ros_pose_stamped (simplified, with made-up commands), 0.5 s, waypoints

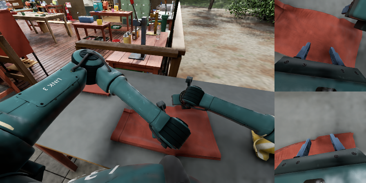R 574 -98 862, 63 0 -77, 20 -97 16, 65. L 383 -29 867, 55 1 -84, 22 -97 13, 64. Base. Head 15 42. Camera 110 22 1307, 72 19 -67, 26 -97 0
right_pose: {position: {x: 0.5741, y: -0.0975, z: 0.8615}, orientation: {x: 0.934, y: 0.122, z: 0.333, w: 0.044}}
right_gripper: {position: 0.0645}
left_pose: {position: {x: 0.3834, y: -0.0290, z: 0.8668}, orientation: {x: 0.951, y: 0.124, z: 0.283, w: 0.031}}
left_gripper: {position: 0.0644}
base: {forward: 0.0000, left: 0.0000, turn_left: 0.000}
head: {pan: 0.261, tilt: 0.733}

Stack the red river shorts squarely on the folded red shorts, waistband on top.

right_pose: {position: {x: 0.5454, y: -0.0695, z: 0.8291}, orientation: {x: 0.935, y: 0.000, z: 0.356, w: 0.007}}
left_pose: {position: {x: 0.3477, y: -0.0727, z: 0.8339}, orientation: {x: 0.949, y: 0.001, z: 0.314, w: 0.004}}
base: {forward: 0.0001, left: 0.0000, turn_left: 0.000}
